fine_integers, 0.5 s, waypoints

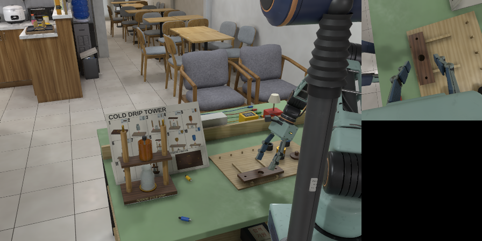R 523 89 82, -18 40 -90, 91 41 0, 76. Base. Camera -659 359 805, 91 6 -41, 6 -100 -2
52265,8935,8184,-14842,-23014,-3445,7594,0,0,0

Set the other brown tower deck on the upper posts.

51259,10726,3490,-14896,-23078,-3375,7596,-10,-6,0
